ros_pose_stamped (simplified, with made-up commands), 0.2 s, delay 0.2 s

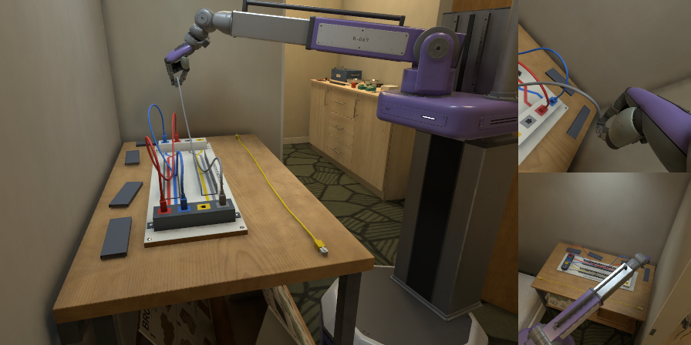R 689 -509 226, -5 -22 -97, 98 -18 -1, 0, tips 16 42 121, 15 64 122, 7 33 71, -8 29 64, -17 31 56. Base. Camera 947 765 349, -38 -86 -35, -91 41 0
pose: {position: {x: 0.6892, y: -0.5091, z: 0.2255}, orientation: {x: 0.762, y: 0.638, z: -0.089, w: 0.071}}
gripper: {position: 0.0000}
thumb: {thumb_x: 0.0158, thumb_y: 0.0419, thumb_z: 0.1214}
index: {index_x: 0.0154, index_y: 0.0643, index_z: 0.1225}
middle: {middle_x: 0.0066, middle_y: 0.0329, middle_z: 0.0707}
ring: {ring_x: -0.0078, ring_y: 0.0291, ring_z: 0.0637}
little: {little_x: -0.0172, little_y: 0.0314, little_z: 0.0560}
base: {forward: 0.0000, left: 0.0000, turn_left: 0.000}

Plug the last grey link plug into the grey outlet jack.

pose: {position: {x: 0.6886, y: -0.4812, z: 0.1761}, orientation: {x: 0.767, y: 0.641, z: 0.026, w: -0.021}}
gripper: {position: 0.0004}
thumb: {thumb_x: 0.0173, thumb_y: 0.0584, thumb_z: 0.1139}
index: {index_x: 0.0182, index_y: 0.0462, index_z: 0.1177}
middle: {middle_x: 0.0066, middle_y: 0.0327, middle_z: 0.0703}
ring: {ring_x: -0.0080, ring_y: 0.0289, ring_z: 0.0630}
little: {little_x: -0.0167, little_y: 0.0315, little_z: 0.0567}
base: {forward: -0.0001, left: -0.0002, turn_left: 0.000}
